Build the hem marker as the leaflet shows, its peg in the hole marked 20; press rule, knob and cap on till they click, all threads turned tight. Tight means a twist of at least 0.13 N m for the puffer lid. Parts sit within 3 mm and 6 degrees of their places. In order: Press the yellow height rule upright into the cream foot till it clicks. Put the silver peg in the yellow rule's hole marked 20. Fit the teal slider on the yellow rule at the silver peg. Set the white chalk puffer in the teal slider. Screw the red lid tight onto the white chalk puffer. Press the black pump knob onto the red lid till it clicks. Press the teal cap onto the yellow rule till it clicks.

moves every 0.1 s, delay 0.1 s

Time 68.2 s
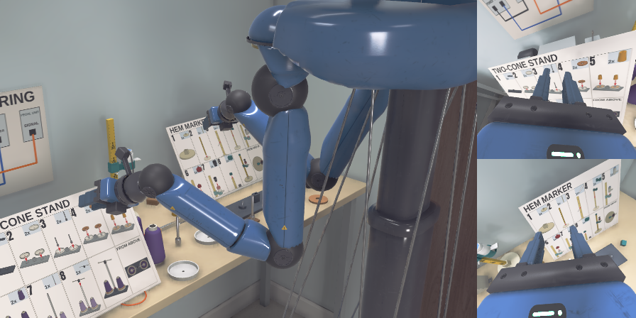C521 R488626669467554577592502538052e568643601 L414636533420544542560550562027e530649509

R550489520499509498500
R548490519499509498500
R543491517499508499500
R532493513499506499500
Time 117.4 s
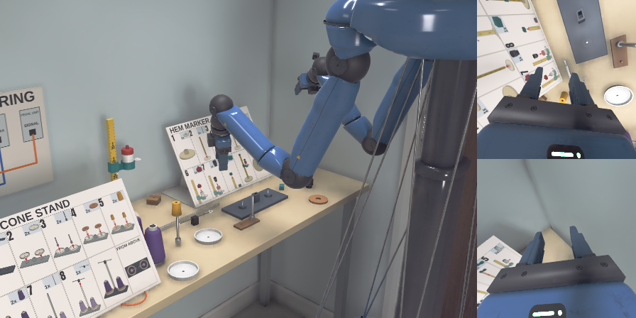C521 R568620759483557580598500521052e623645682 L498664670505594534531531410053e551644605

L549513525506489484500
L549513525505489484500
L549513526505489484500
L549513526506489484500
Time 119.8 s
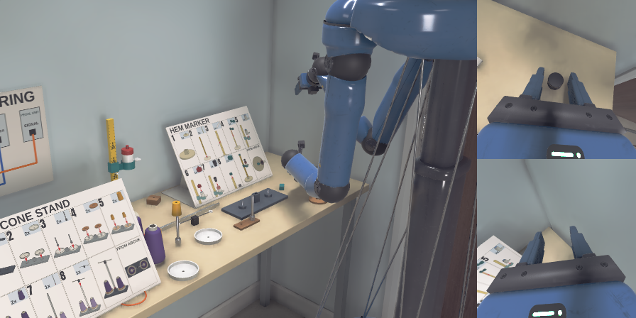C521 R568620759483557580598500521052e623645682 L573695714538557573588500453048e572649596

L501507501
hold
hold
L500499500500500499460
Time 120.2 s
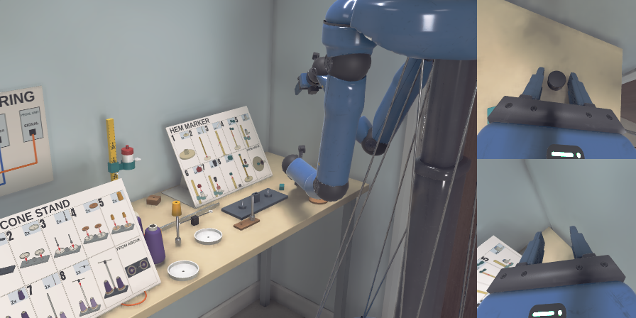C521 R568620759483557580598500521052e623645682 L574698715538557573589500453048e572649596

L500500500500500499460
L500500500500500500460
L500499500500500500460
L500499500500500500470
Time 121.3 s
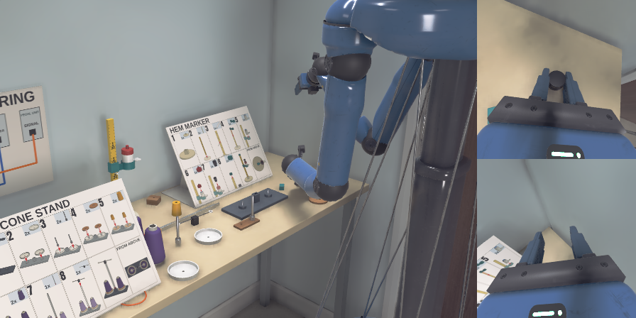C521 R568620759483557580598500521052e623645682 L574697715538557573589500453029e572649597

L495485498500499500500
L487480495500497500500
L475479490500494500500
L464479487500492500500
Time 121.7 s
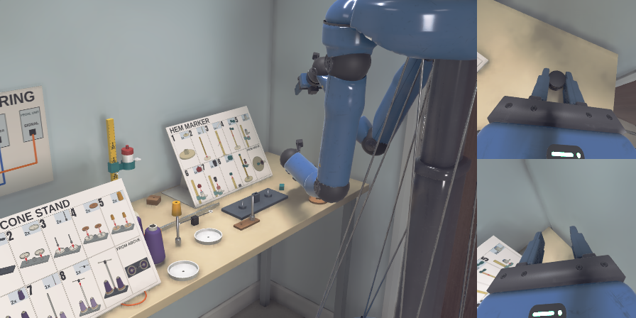C521 R568620759483557580598500521052e623645682 L565688712533557575591500459029e572649593

L458480485500490500500
L454481484500489501500
L452482483500489501500
L452483482500489500500
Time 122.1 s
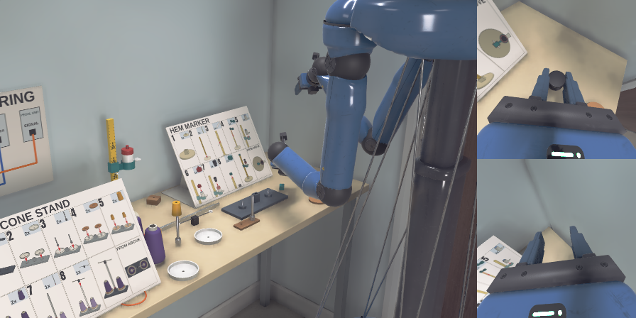C521 R568620759483557580598500521052e623645682 L548681705522557579596500473029e573649589

L452483483500489500500
L452482483500489501500
L452482483499489501500
L452482483499489500500
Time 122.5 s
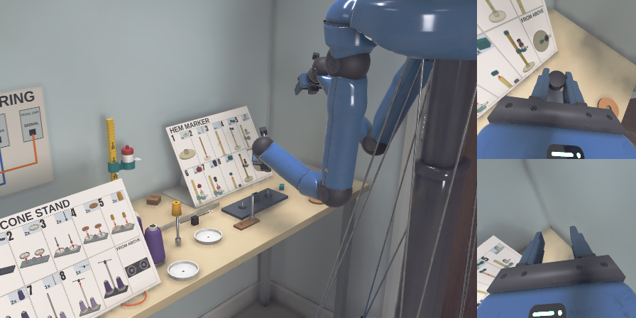C521 R568620759483557580598500521052e623645682 L527673697509558581599501489029e573649589

L452482483500489500500
L452482482500489501500
L451482482500488501500
L452481482500489501500
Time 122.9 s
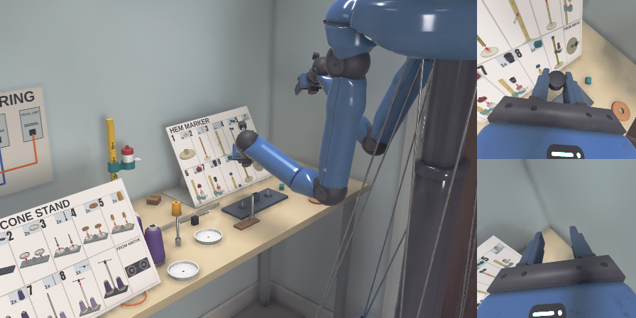C521 R568620759483557580598500521052e623645682 L503664687493557582600501508029e569649591

L452482482499489500500
L452482482499489500500
L452482482500489501500
L452482482500489501500
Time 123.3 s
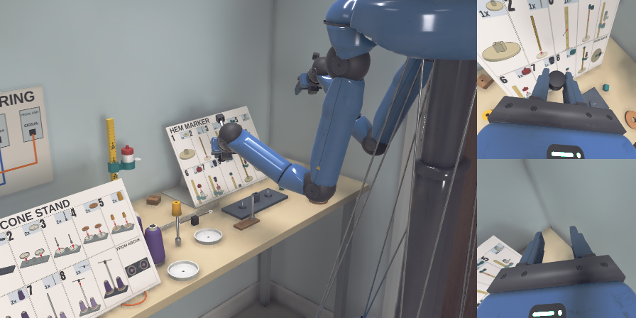C521 R568620759483557580598500521052e623645682 L481656679479558579597501524029e560648595

L452482481500489500500
L452481481500488500500
L453481481499488501500
L453482481499489501500
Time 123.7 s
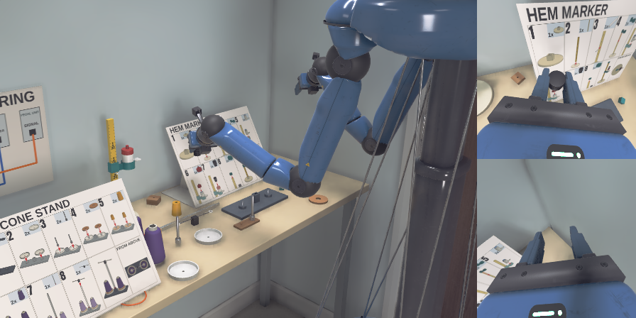C521 R568620759483557580598500521052e623645682 L460647670466558574591502541029e549645598

L453482481500489500500
L453482481500489500500
L453482480500489501500
L453481480500489501500
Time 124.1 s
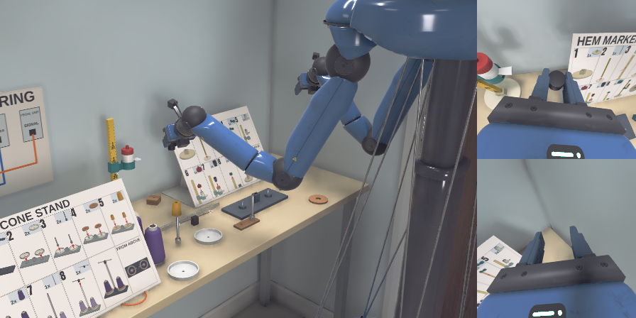C521 R568620759483557580598500521052e623645682 L442640662456558569585502553029e536640599

L454481480500489501500
L454482481499489501500
L456484482499489500500
L461486484500490500500
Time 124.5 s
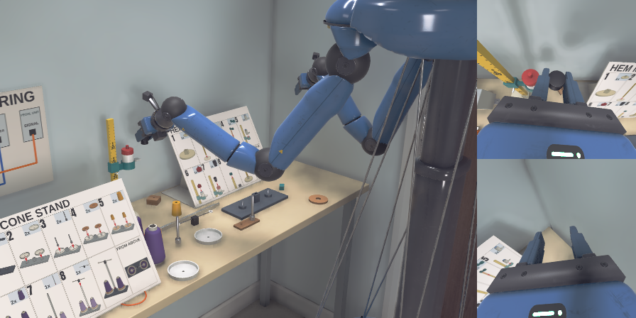C521 R568620759483557580598500521052e623645682 L421633653445558560575502566029e523633600

L473493488500493501500
L484500492500496501500
L493504496
L499504499
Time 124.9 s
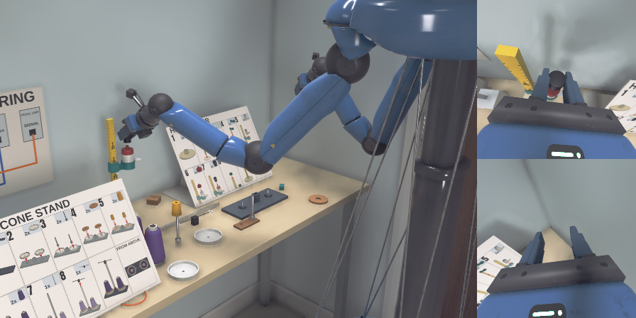C521 R568620759483557580598500521052e623645682 L412632649440557556570503572029e519630600

hold
hold
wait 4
L501500501
hold
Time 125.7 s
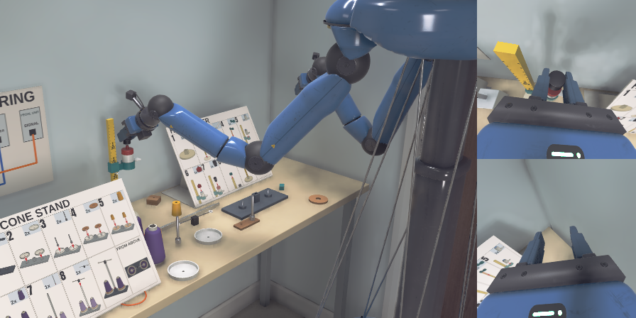C521 R568620759483557580598500521052e623645682 L413633650440557556570503572029e519630600

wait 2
L500500499
L500501499
L500502499
L500503499
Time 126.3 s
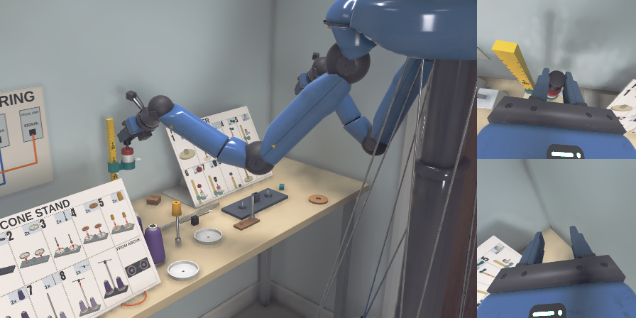C521 R568620759483557580598500521052e623645682 L413633649440557556570503572029e520630600

L500504500
L500504500
L500503500
L500502500
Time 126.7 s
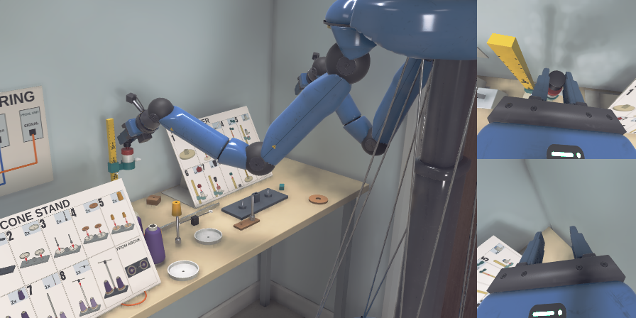C521 R568620759483557580598500521052e623645682 L413635649440557556570503572029e520631599

hold
hold
hold
L500503500
L500506500
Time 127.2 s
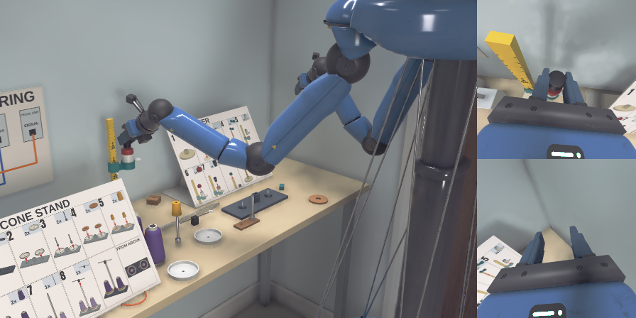C521 R568620759483557580598500521052e623645682 L413636649440558556570503572029e520631599

L499509500
L498511501
L499513500
L498515500
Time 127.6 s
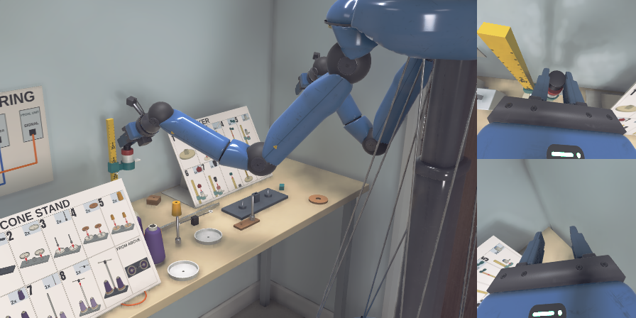C521 R569619759483557580598501521052e623645682 L413637650439556556570504572029e521631599

L497515500
hold
hold
L498511500
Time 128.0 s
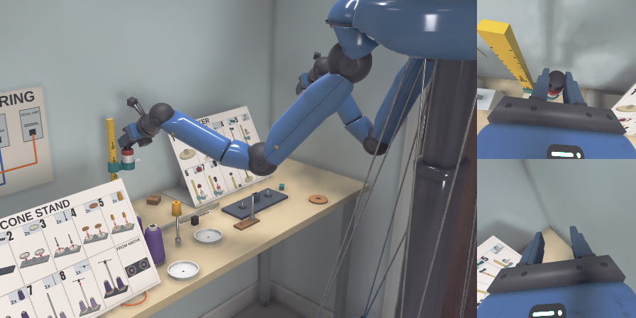C521 R569619759483557580598501521052e623645682 L413638650439556556570504572029e521631599

L498508500
L499503500
L500497499
L500494499
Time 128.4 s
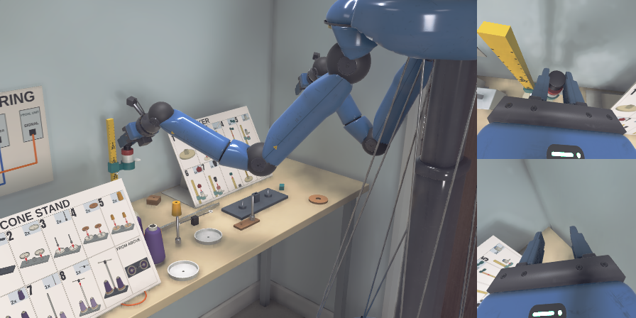C521 R567620759483557580598500521052e623645682 L412637649440558556570503572029e521631599

L501493499
L501494500
hold
hold
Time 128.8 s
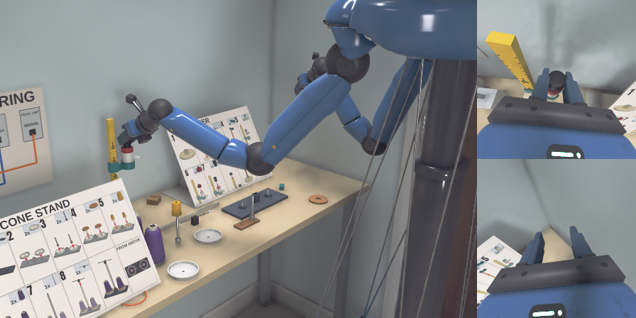C521 R568619759483557580598500521052e623645682 L413635649440557556570503572029e520631600

hold
L500502499500501500500
L500503499500502500500
L500503499500502500500
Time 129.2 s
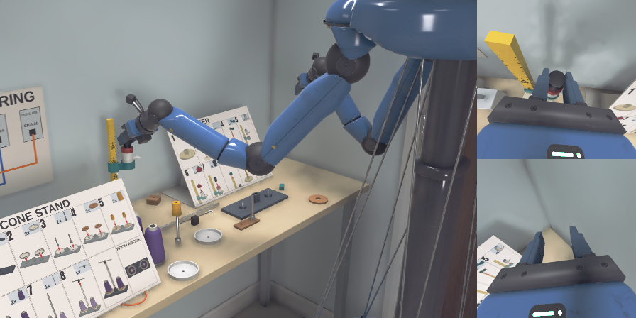C521 R568620759483557580598500521052e623645682 L412636649441558557571503570029e520631599

L501503499500502500518
hold
L500500500
hold
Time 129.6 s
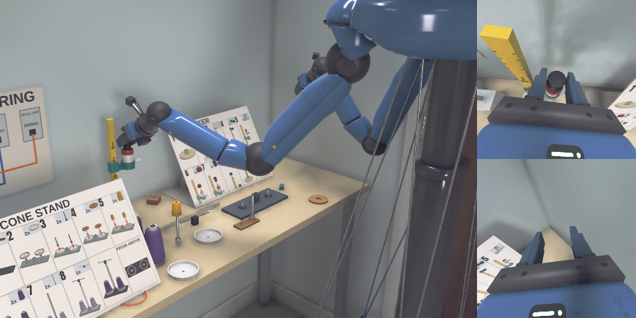C521 R568620759483557580598500521052e623645682 L412637649442558558572503569047e520630599

hold
hold
L503498497
L506494494
L512488490500501500500
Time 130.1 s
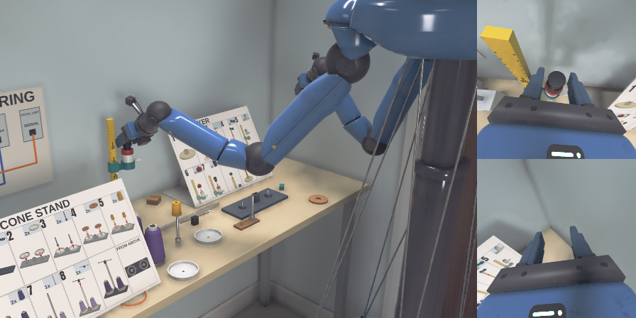C521 R568620759483557580598500521052e623645682 L414636648442558558572503569047e520631598

L519484488500503500500
L527489493498507500500
L534496502497512501500
L540507514496518502500
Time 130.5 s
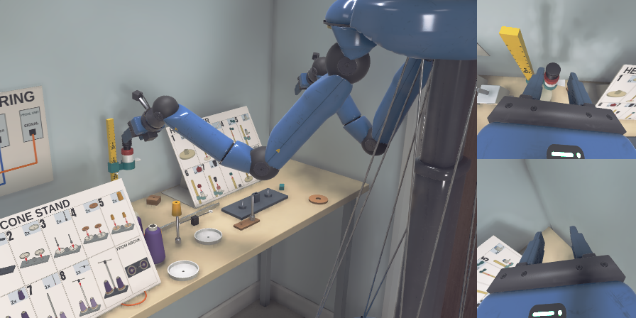C521 R568620759483557580598500521052e623645682 L425631645448559562579505561047e525634596

L543515523495522502500
L545520526495524502500
L546520526495525502500
L547520525495525502500
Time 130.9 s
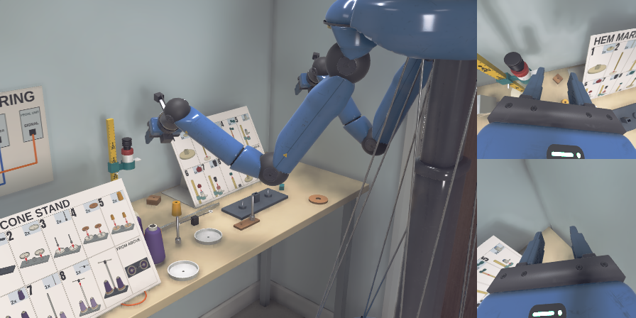C521 R568620759483557580598500521052e623645682 L442638655466562571593511535047e532638597

L547520525495524501500
L546520525495524501500
L546521524495525502500
L546520524495525502500
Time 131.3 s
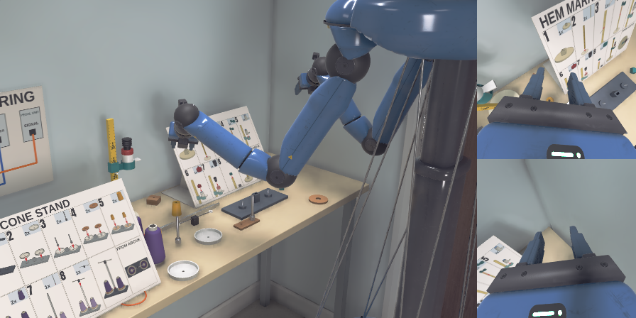C521 R568620759483557580598500521052e623645682 L465648667494568573598516493047e537640600

L546520523495524502503
L545520522495524502500
L545520522495524502500
L544519522495523502500
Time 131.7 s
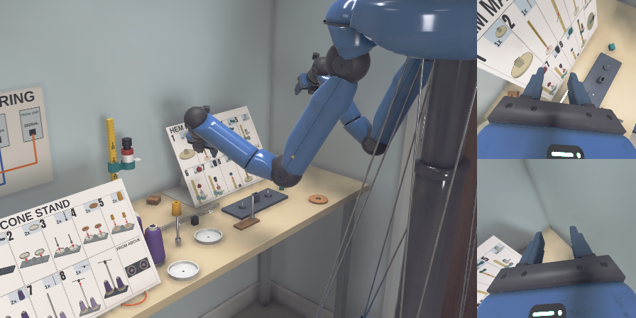C521 R568620759483557580598500521052e623645682 L482656677515573567590517461050e541641605

L544520521494523502500
L544519521495524502500
L544519520495524502500
L543519520495523502500
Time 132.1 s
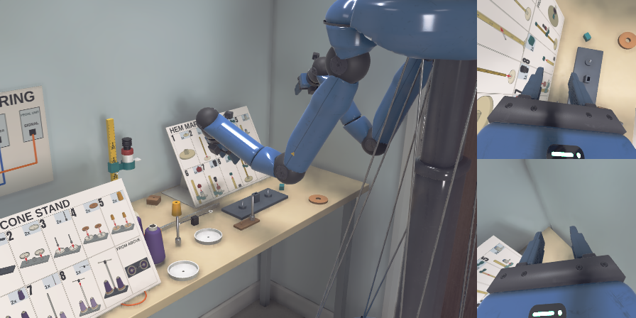C521 R568620759483557580598500521052e623645682 L505666688537579548566515426050e543641611

L543519520495523502500
L543519520495524502500
L542519520495524502500
L542519519495523502500
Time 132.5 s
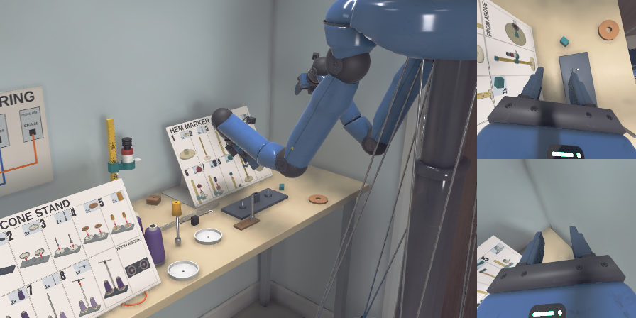C521 R568620759483557580598500521052e623645682 L521674696547583529539510408050e546638621

L541518519495523502500
L539518519495522502500
L535516517495520502500
L526511512497515502500
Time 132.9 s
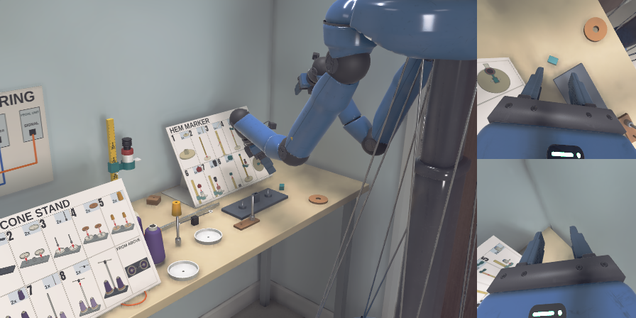C521 R568620759483557580598500521052e623645682 L539683705551586505504503400050e549632634

L517507508499509501500
L508504503499504500500
hold
hold
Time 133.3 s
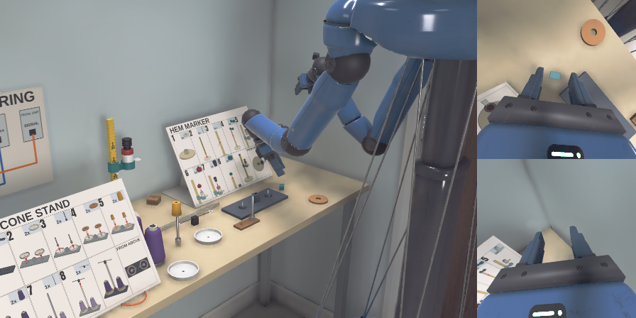C521 R568620759483557580598500521052e623645682 L545685708550587496492500400050e550630638

hold
hold
L501505500500500500497
L502512500500500500494
